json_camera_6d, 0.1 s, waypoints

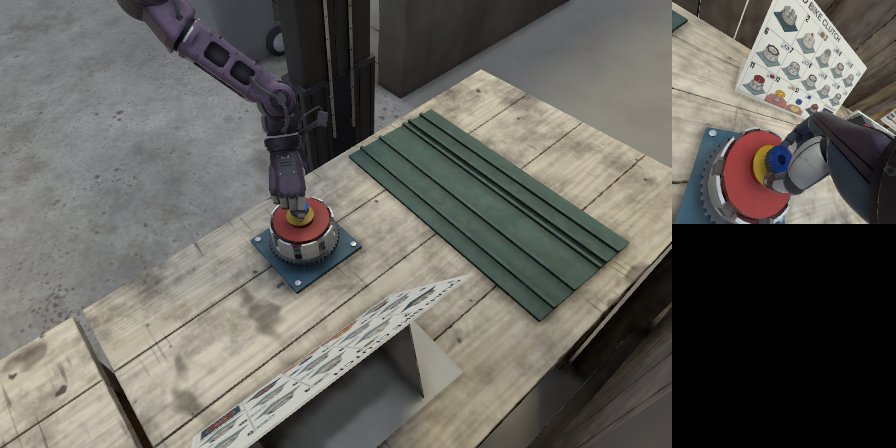R -69 -34 885, 6 62 79, 12 78 -62, 25, tips 13 13 105, 12 64 106, 5 38 58, -9 34 52, -18 33 47. Base. Camera 792, -5 -62 -78
{"arm": {"position": [-0.069, -0.034, 0.885], "rotation": [0.991, -0.132, 0.033, 0.124, 0.776, -0.619], "gripper": 0.025, "thumb": [0.013, 0.013, 0.105], "index": [0.012, 0.064, 0.106], "middle": [0.005, 0.038, 0.058], "ring": [-0.009, 0.034, 0.052], "little": [-0.018, 0.033, 0.047]}, "base": [0.000, 0.000, 0.000]}

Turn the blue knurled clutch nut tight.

{"arm": {"position": [-0.070, -0.033, 0.884], "rotation": [0.990, -0.140, 0.033, 0.130, 0.772, -0.622], "gripper": 0.019, "thumb": [-0.003, 0.018, 0.105], "index": [0.028, 0.058, 0.106], "middle": [0.005, 0.038, 0.057], "ring": [-0.009, 0.034, 0.051], "little": [-0.018, 0.034, 0.046]}, "base": [0.000, 0.000, 0.000]}
